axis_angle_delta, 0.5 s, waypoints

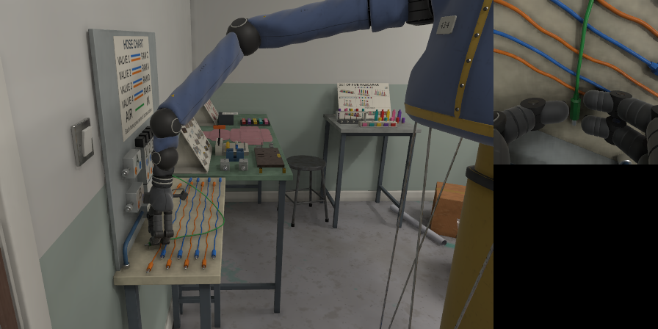R 895 -288 16, 16 4 -99, -25 97 0, 14, tips 0 -19 159, 15 17 160, -15 17 160. Base. Camera 870 772 606, -22 -92 -32, -97 23 1

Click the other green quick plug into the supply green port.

position: 0.2 0.0 -1.3; rotation: -0.31 -0.52 -0.79 0.7; gripper: 1.4; thumb: 0.0 0.0 0.0; index: 0.0 0.1 0.0; middle: 0.0 0.0 0.0
base: 0.0 0.0 0.0
